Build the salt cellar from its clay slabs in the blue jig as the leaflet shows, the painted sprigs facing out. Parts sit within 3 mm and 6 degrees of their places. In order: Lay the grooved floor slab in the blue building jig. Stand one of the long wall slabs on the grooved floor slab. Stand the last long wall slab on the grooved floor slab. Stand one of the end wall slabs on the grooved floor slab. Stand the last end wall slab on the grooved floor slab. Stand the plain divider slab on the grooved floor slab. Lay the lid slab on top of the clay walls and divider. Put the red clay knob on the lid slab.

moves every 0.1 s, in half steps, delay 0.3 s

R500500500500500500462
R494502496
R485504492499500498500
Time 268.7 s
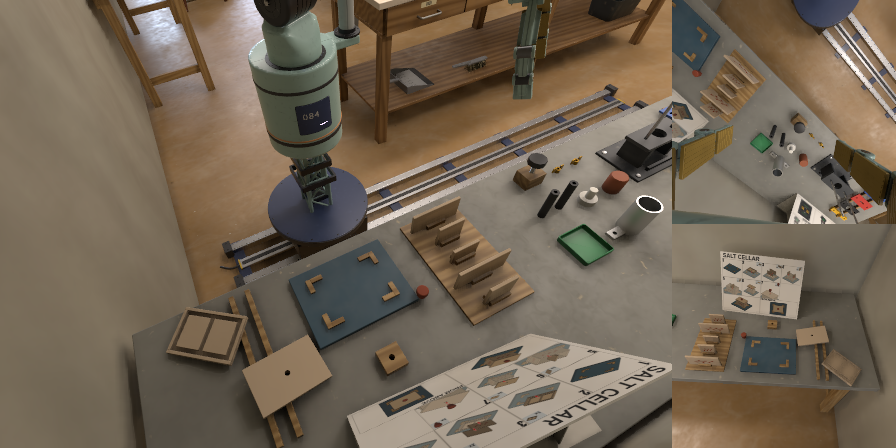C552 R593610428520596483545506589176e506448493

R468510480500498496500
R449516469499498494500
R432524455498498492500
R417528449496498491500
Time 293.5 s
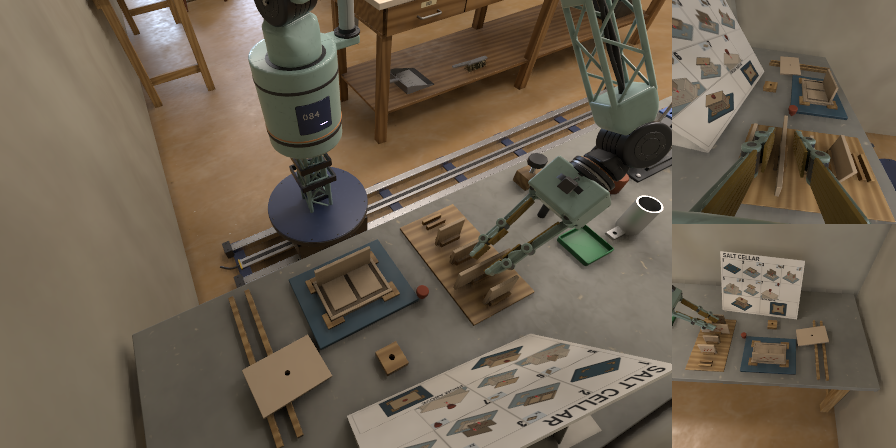C552 R569673354430563466456500590036e567532434

R502498499499500498464
hold
R500500500
hold
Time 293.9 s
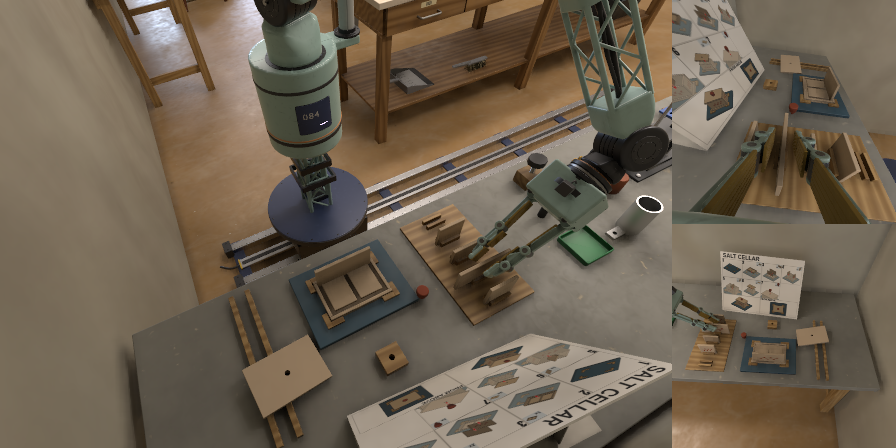C552 R569674353431563466456500590036e567532434

hold
hold
hold
hold
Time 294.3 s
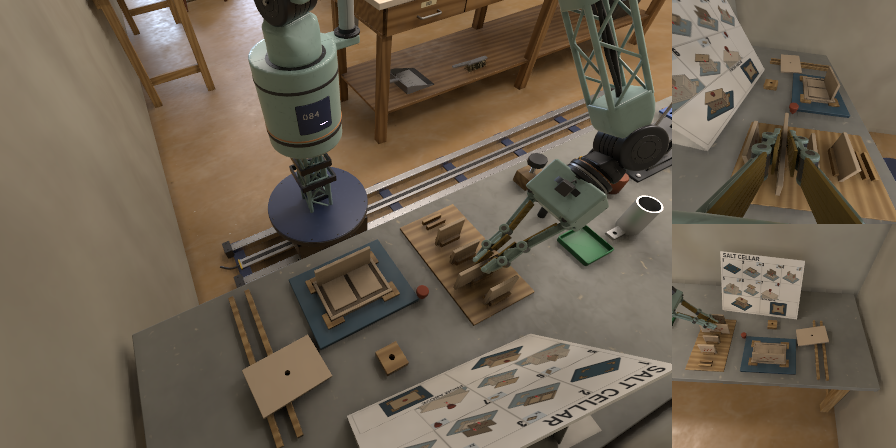C552 R569674354431564466456500590007e567532434

R500496500
R500492500
R500484500
R500470500
R500454500
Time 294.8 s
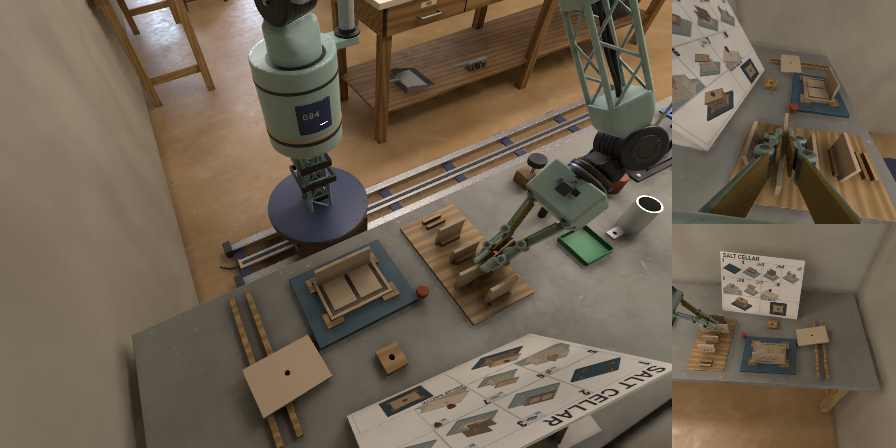C552 R569673353431564465456501590007e567532434

R500440500
R500434500
R500440500
R500450500
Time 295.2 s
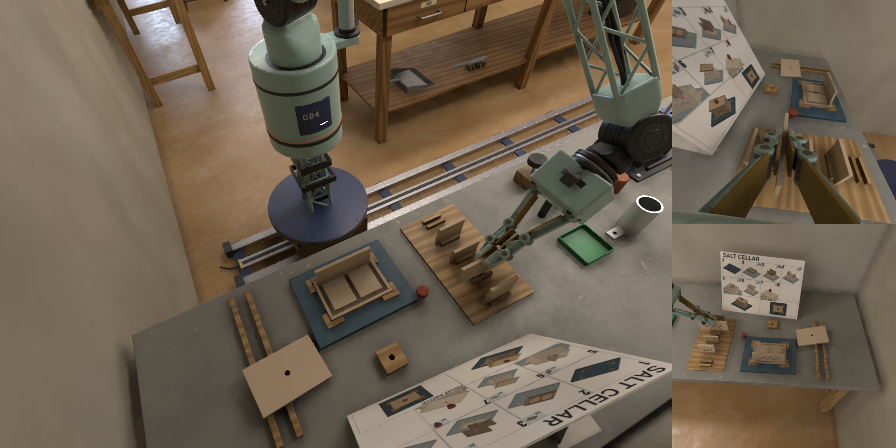C552 R569664353431564465455501589007e564525436

R502468499
R502480499
hold
hold
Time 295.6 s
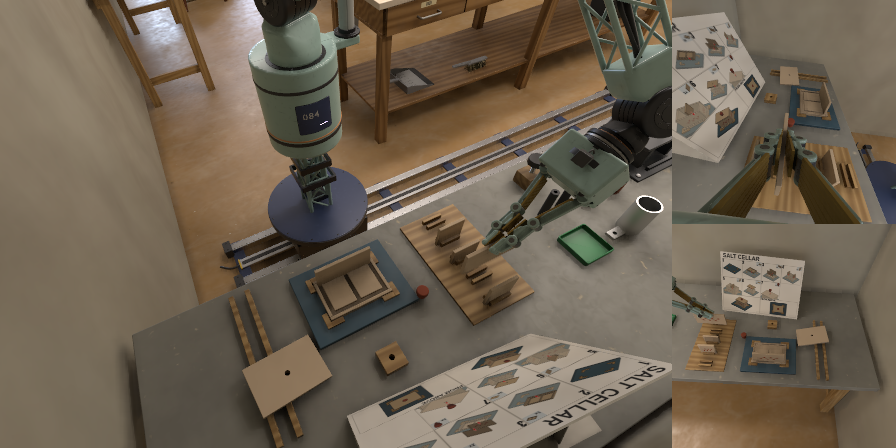C552 R569654354432564466456501590007e562518438

hold
hold
R497498499500496500500
R493500499500490500500
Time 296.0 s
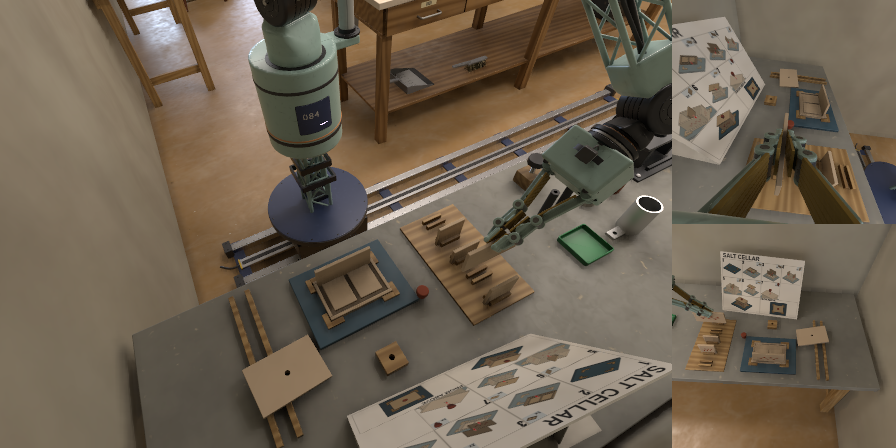C552 R569653353431564466456500590007e562518438

R485500496500482500500
R479502494500474500500
R475502494500468500500
R471502494501464497500
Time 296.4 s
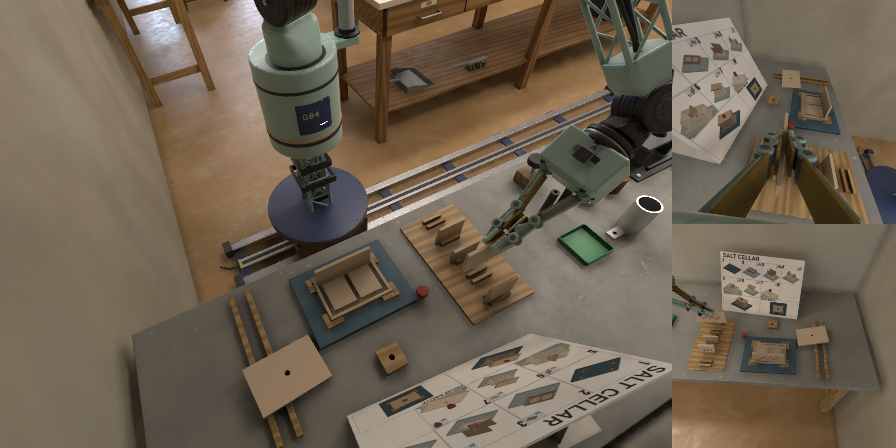C552 R567653353433563461450500586007e561516439

R468502493502462499500
R468502493502460499500
R470502492502460499500
R468502493502462499500
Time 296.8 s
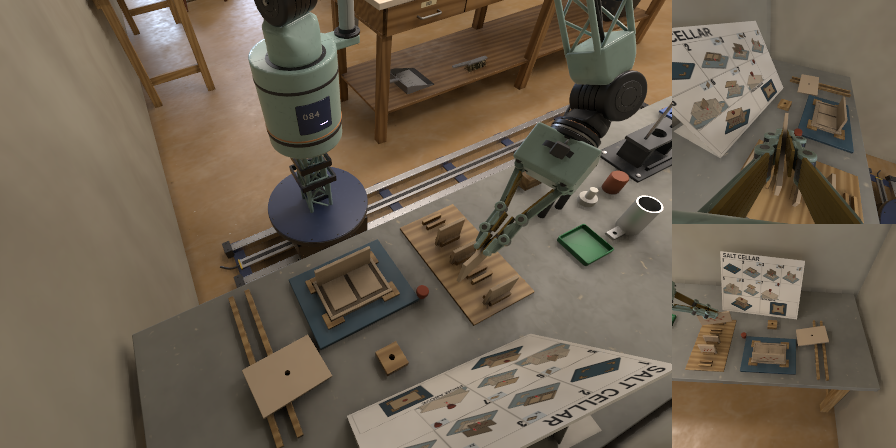C552 R561654351445563445429501571007e555505443

R467504492502462499500
R467504492502462499500
R468504493503462501500
R467502492503462501500
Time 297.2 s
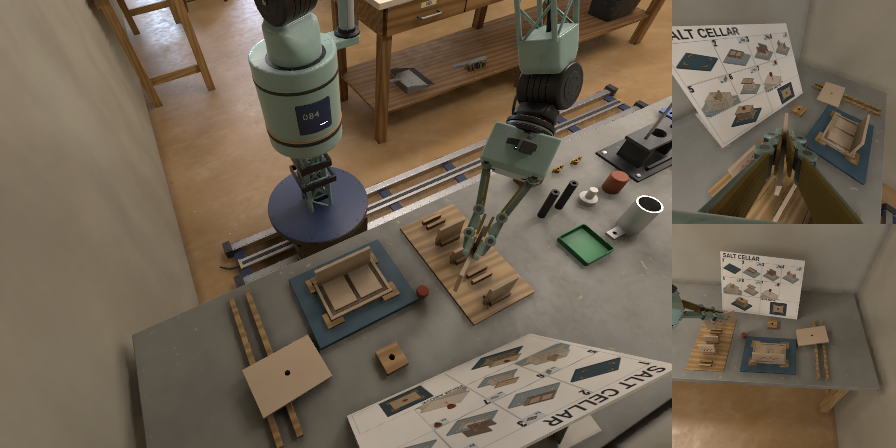C552 R554655349466563430410501544007e547496444

R469502491500462500500
R470504492502462499500
R470504492502462499500
R469502491500462500500
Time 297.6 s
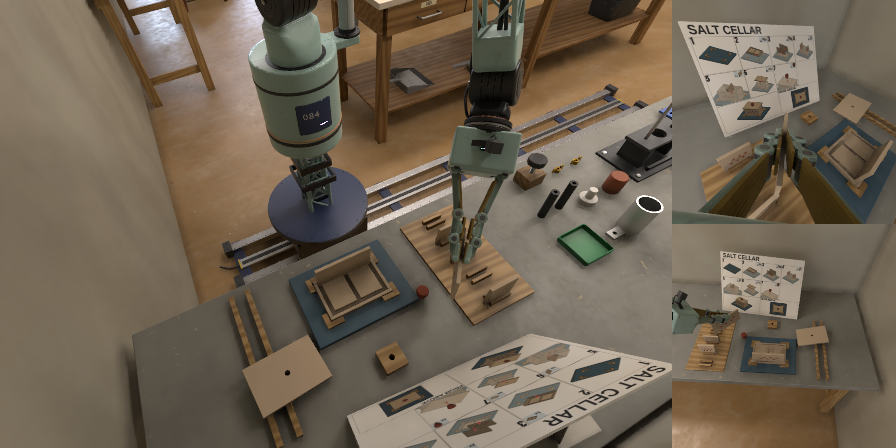C552 R548656348484563424402500521007e537491440

R469502491500460500500
R468504489500460500500
R468504489501460497500
R468504489501458497500
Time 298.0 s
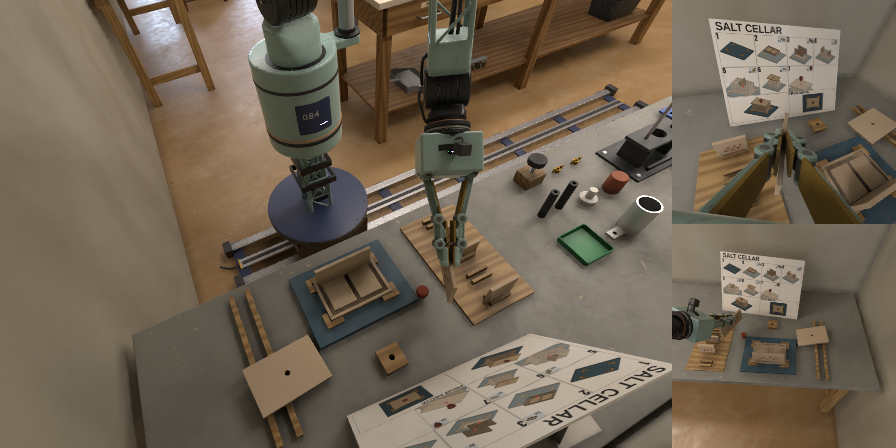C552 R542657347504563422400499494007e524488433

R468504489501458497500
R468502489501458497500
R468502489501458497500
R466502490501456497500
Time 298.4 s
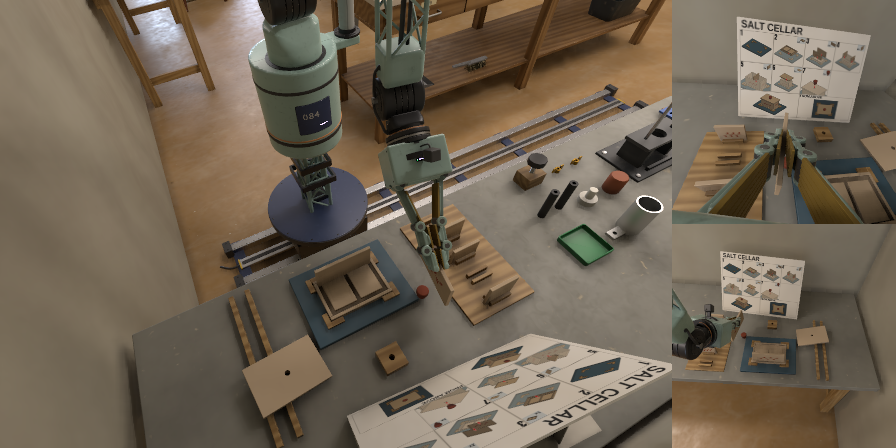C552 R536658346526563427406499466007e507488423

R465502488501456497500
R465504488501458497500
R467502487499458498500
R467504487499458498500
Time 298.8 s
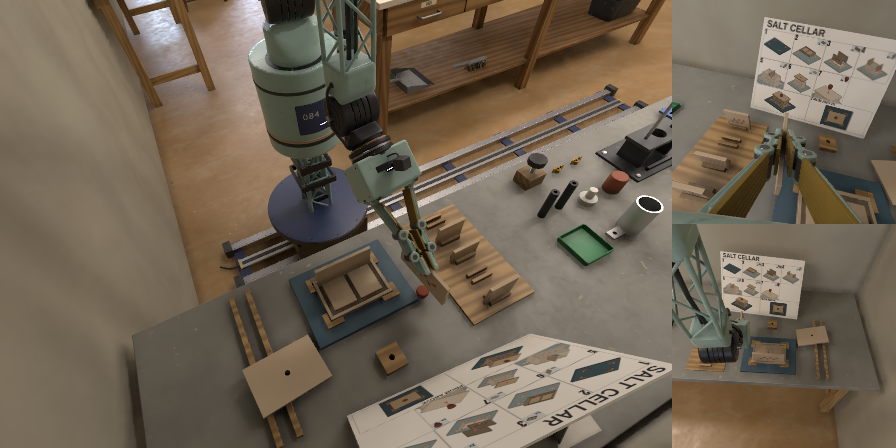C552 R529659344548564440422500438007e486488414

R467502487499458498500
R465502488501458497500
R464502486499458498500
R464502486499458498500
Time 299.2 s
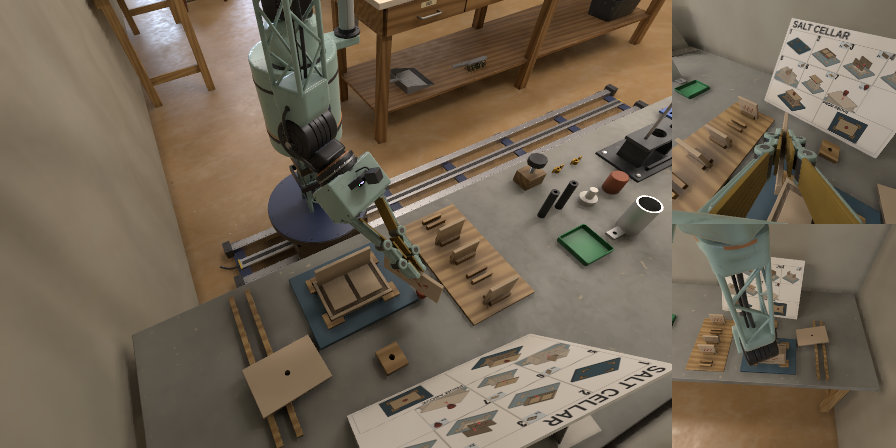C552 R522660343563564456443500418007e468491408

R467502487499460498500
R467502487499460498500
R467504487499460498500
R467504487499460498500
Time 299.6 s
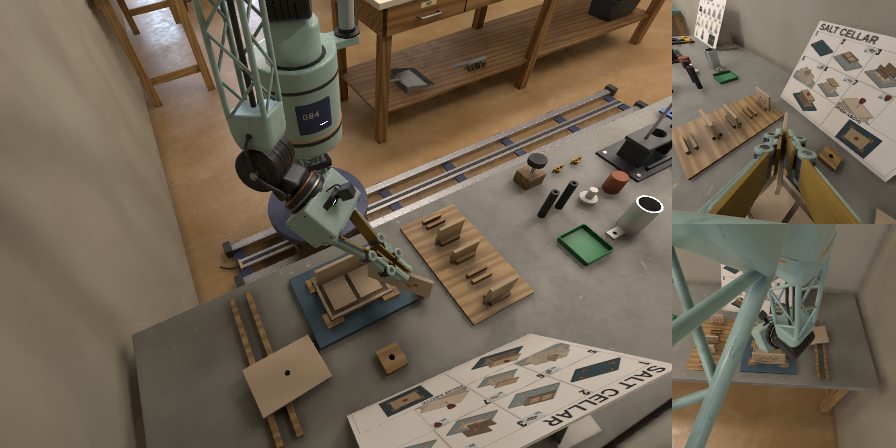C552 R516661342573564474466500406007e454496403

R469502491499460498500
R469504491497462499500
R469504491497462499500
R470506492500460500500
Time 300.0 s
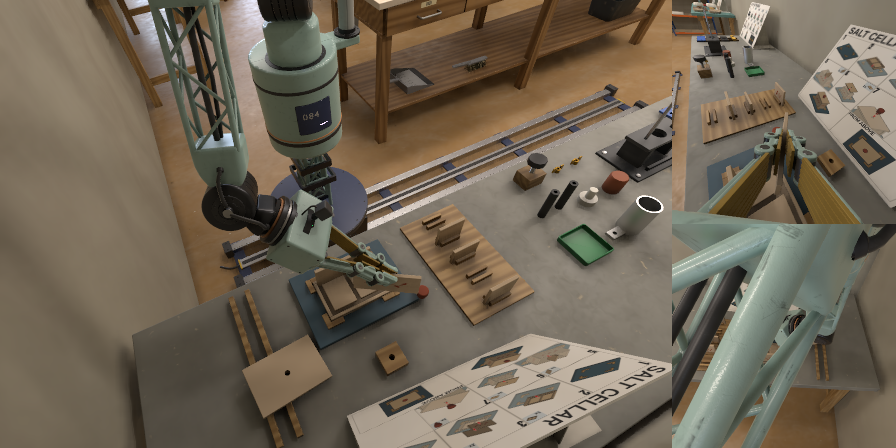C552 R508661340577563499498501400007e446503398

R470506492500462500500
R470510492500462500500
R472512493499466498500
R477514493499472498500
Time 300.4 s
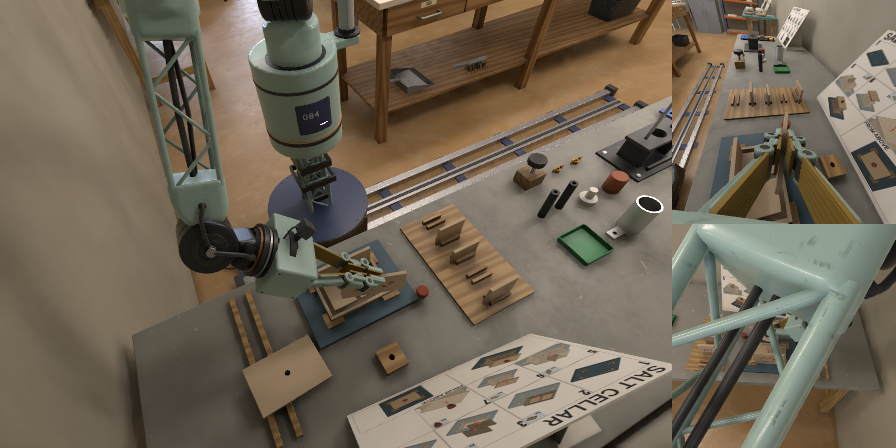C552 R502663338575564518523501403007e444513392

R485518496499480498500
R494520496499488498500
R499518498
R500510500
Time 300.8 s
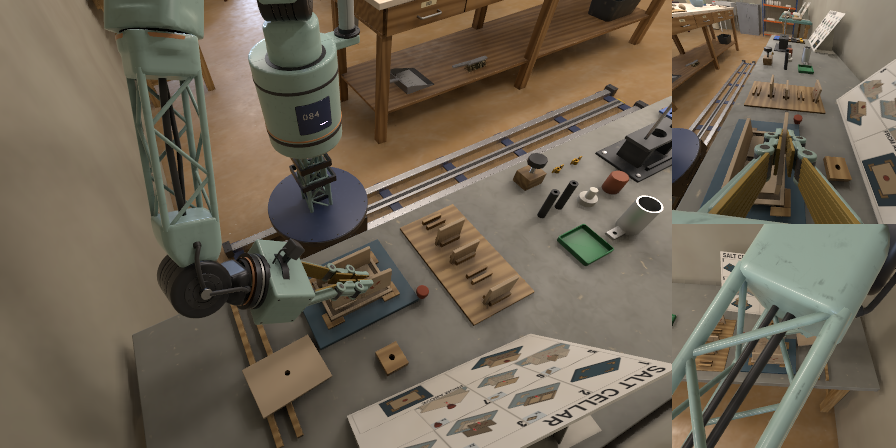C552 R497665337570563534543500410007e443523386

R500504500
R500502500
hold
hold
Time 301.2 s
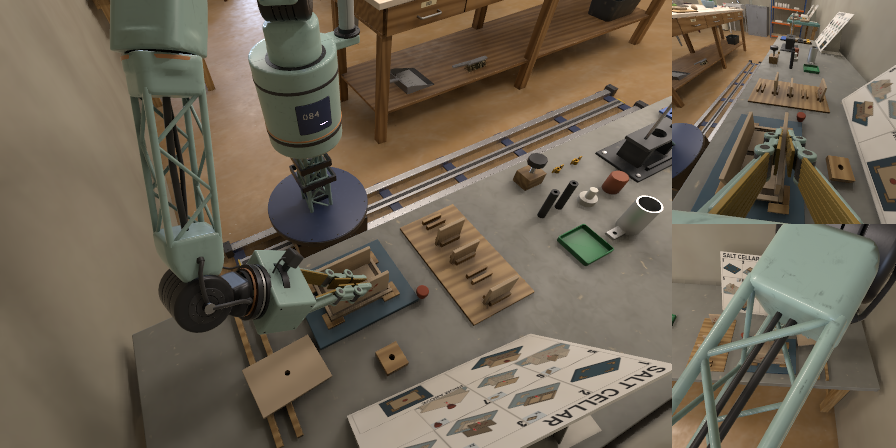C552 R497668337569563535545500411007e443526385

R498504501
R498510501
R500514500
R500514500
R500510500
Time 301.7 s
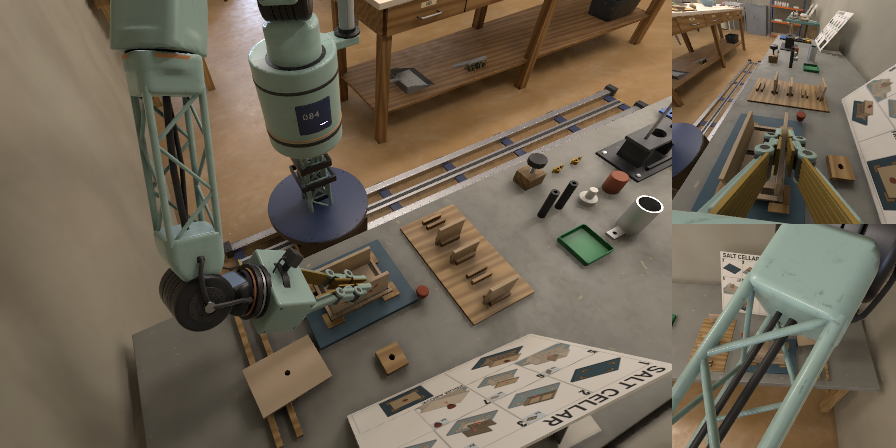C552 R496669337569563535545500411007e443526385

R499504498
R499500498501500502500
hold
hold
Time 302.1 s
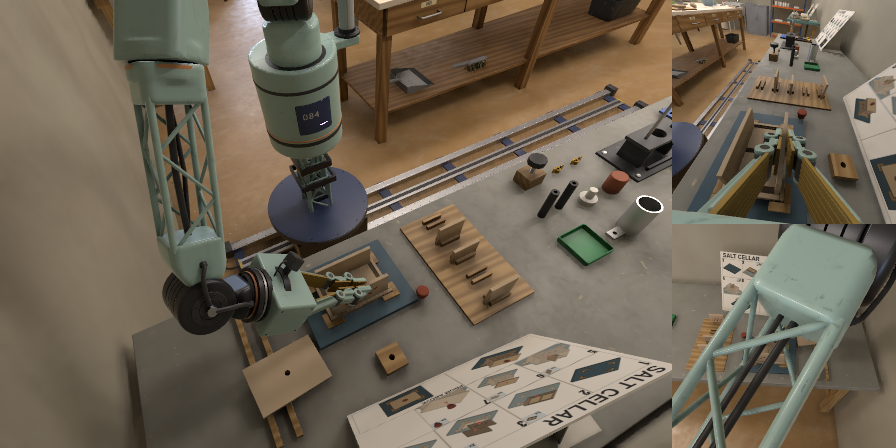C552 R496671337569563535545500411007e443528384

R500500500499500498517
hold
R500500500500500500500
hold
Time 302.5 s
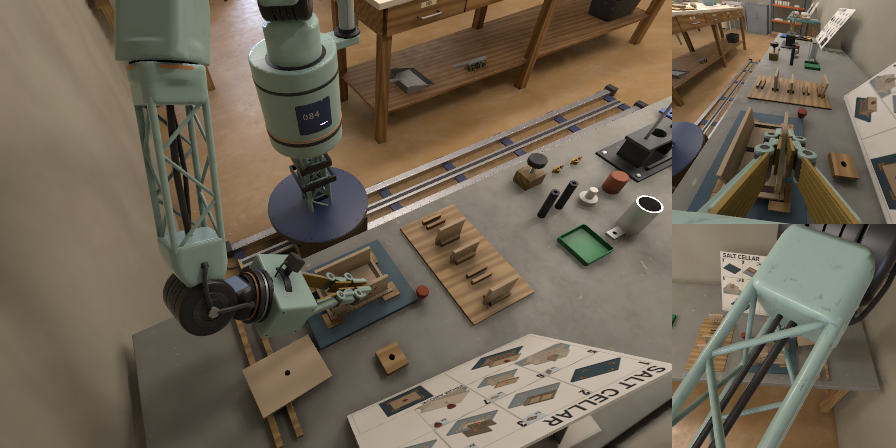C552 R496671337569563535545500411007e443528384

hold
hold
hold
hold
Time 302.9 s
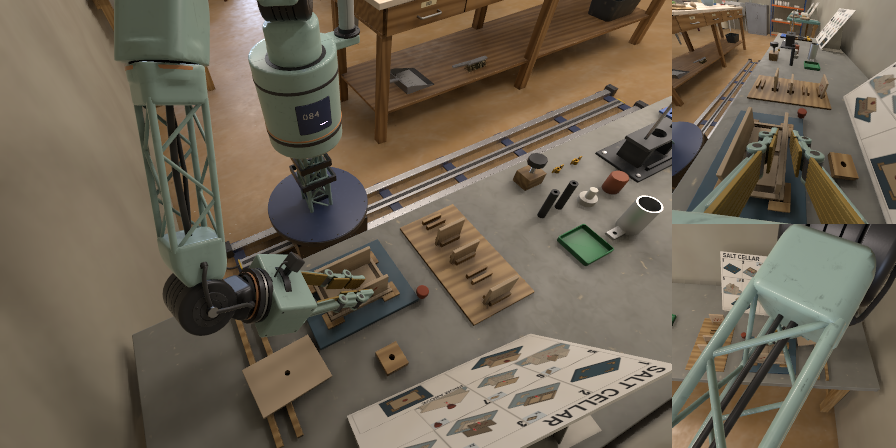C552 R497671337569563535545500411024e443528384

R500498500
R500490500
R500480500
R504464505
R514452511500500500512
R541458529
R566474548
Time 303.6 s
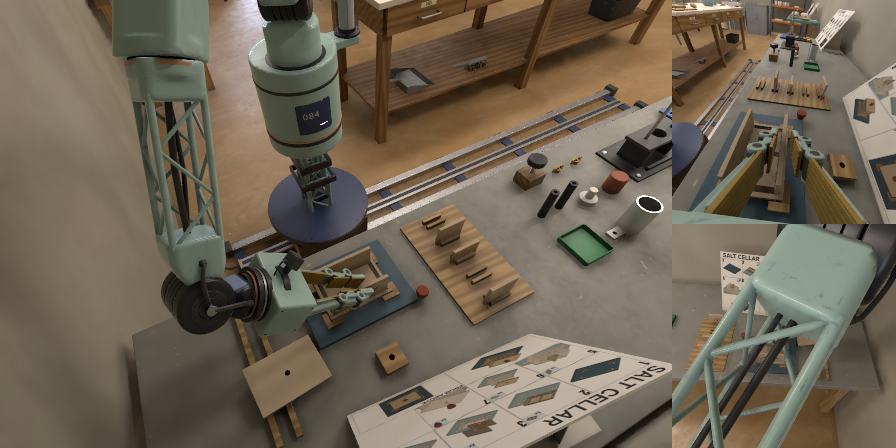C552 R497669337569563535545500411024e444525385

R582488560
R584492564501500502500
R583496562
R584498564
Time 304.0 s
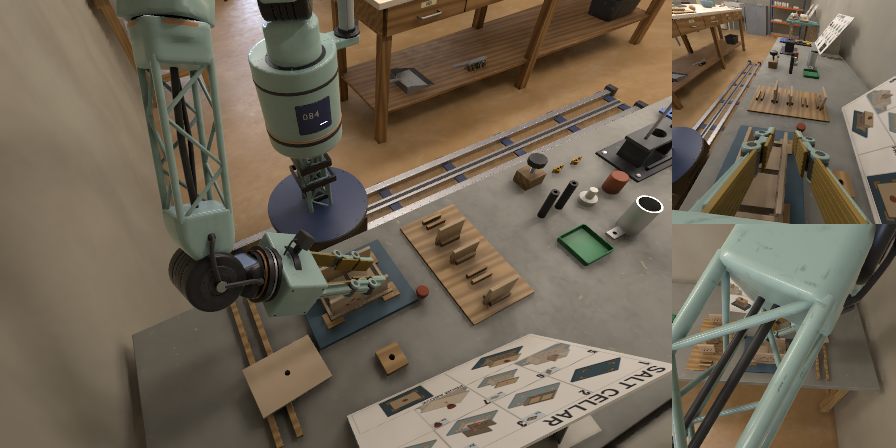C552 R507661344569563534545500411036e451515390

R583498562500498500500
R586498563498498501500
R586500563
R583500562501500502500
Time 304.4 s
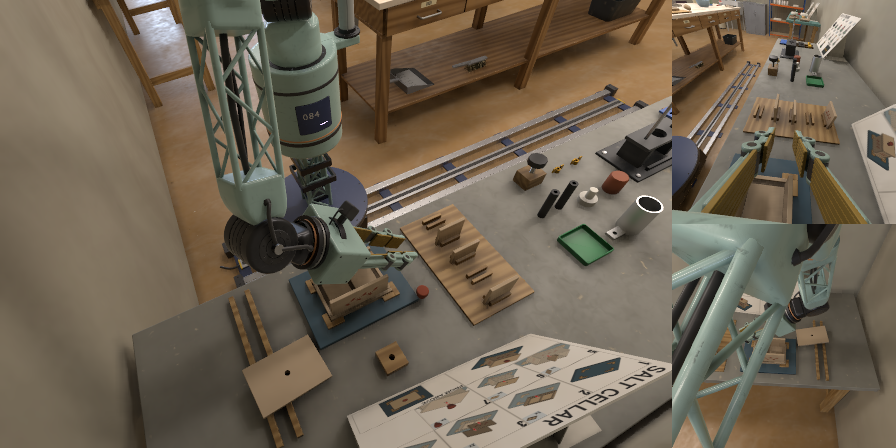C552 R524661358569564534544500410036e463508395

R577504558
R572506552
R559508543500500500500
R543510535
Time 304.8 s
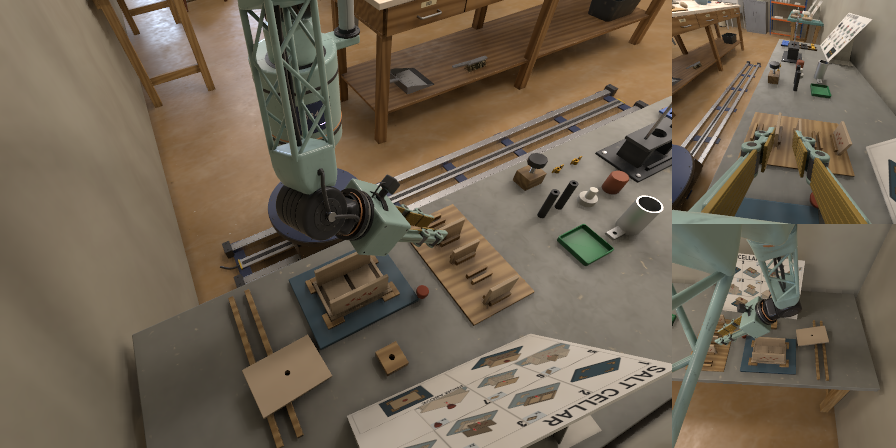C552 R542661371568565534544500410036e476503400

R527512520
R514512511
hold
R500502500
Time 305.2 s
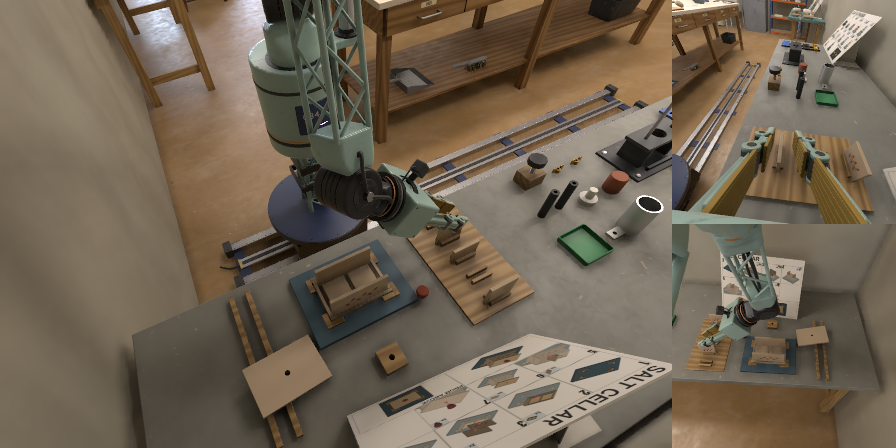C552 R553663379567566534544500410036e484502402

hold
hold
R501508502
R501520502
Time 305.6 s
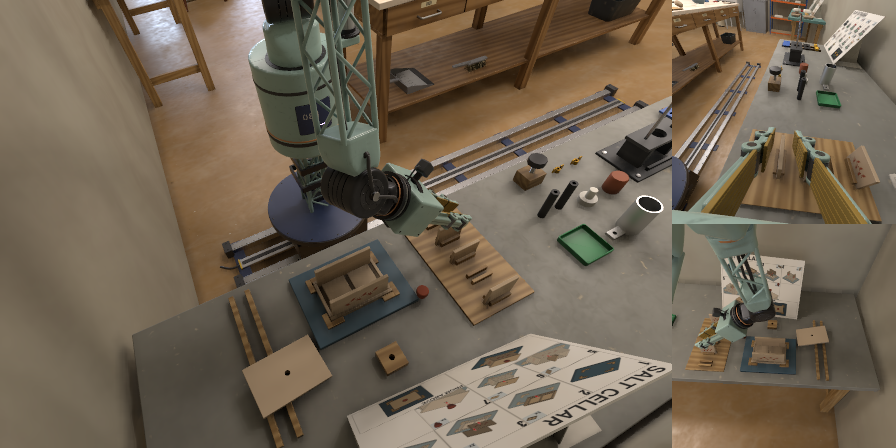C552 R554664380568566534545500410036e485503402

R501534502
R501538502
R501532502
R500522500
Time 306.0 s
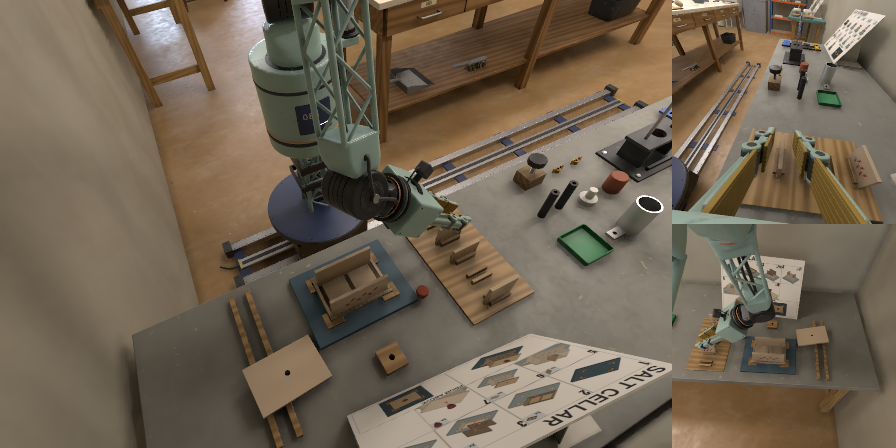C552 R554667380567566534545500411036e485505400

hold
R500504500
hold
R500500500498500501464
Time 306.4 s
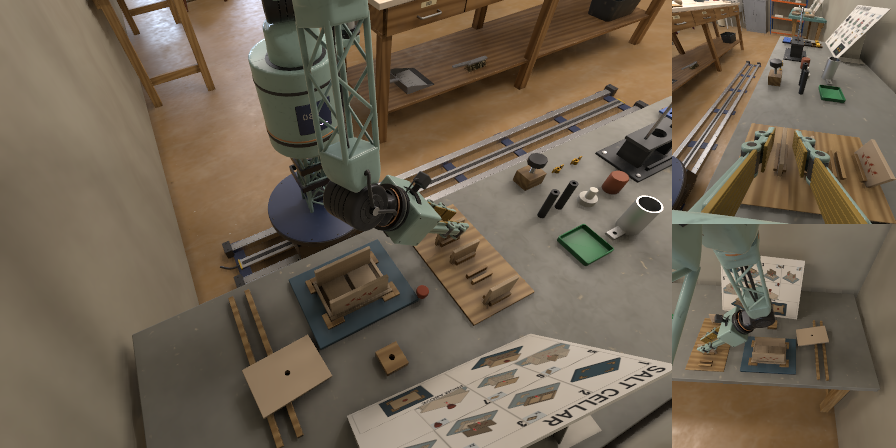C552 R554673380568565534545500411036e486510397

hold
hold
hold
hold
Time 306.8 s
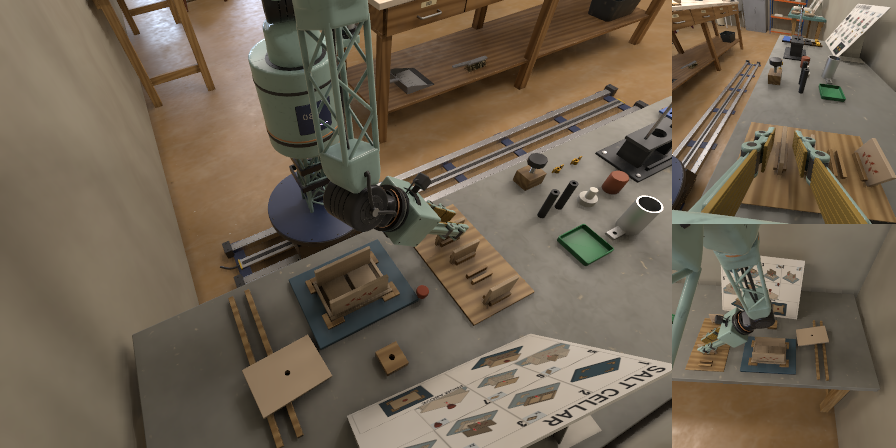C552 R554673380568566534545500410036e486509398

hold
hold
hold
hold
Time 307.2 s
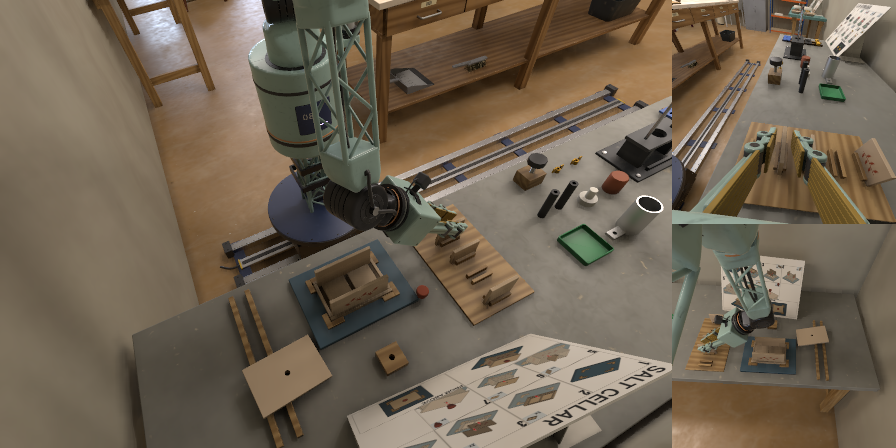C552 R554673380567566533545500410016e486509398

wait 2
R500498500
R500496500
R500490500
R500480500
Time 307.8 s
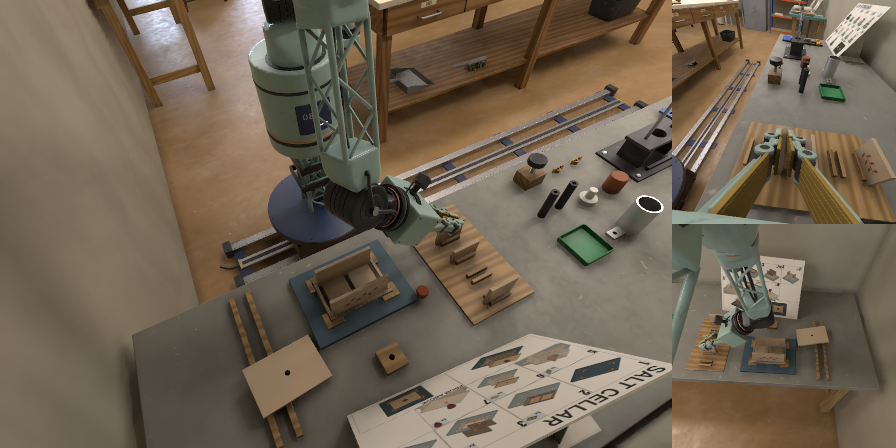C552 R554673380567566534545500410007e486509398

R500468500
R500460500
R500460500
R500468500502498499500
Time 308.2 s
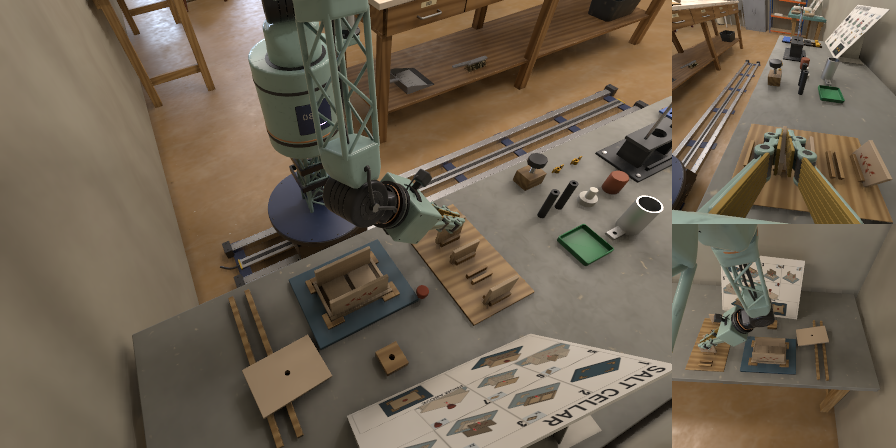C552 R554669380568566533544500410007e485506400

R502478499
R502488499
R500496500
hold
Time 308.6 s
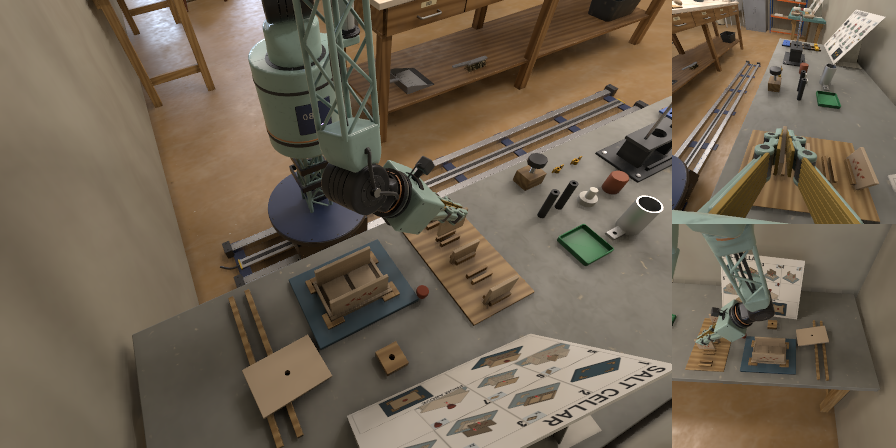C552 R554662380567566534545500411007e485501403

hold
hold
R496498497500504500500
R490496494500510500500
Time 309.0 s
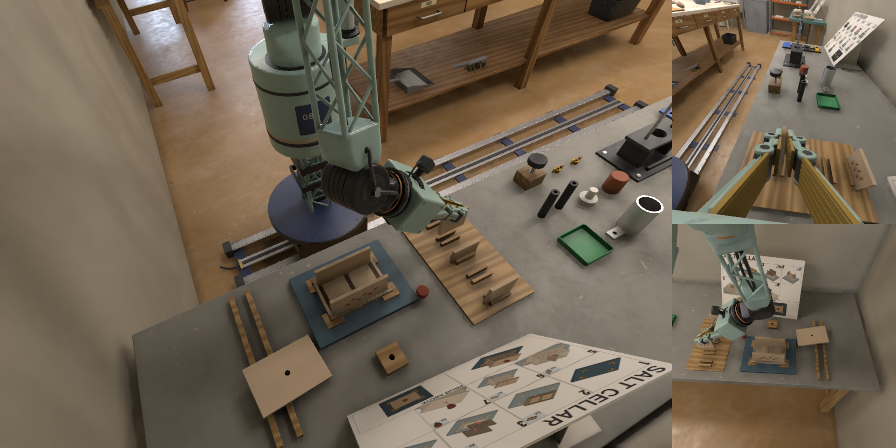C552 R554662380567565534545500411007e485501403

R481494489500518500500
R473492486500526500500
R465488483500534500500
R461486479498538501500
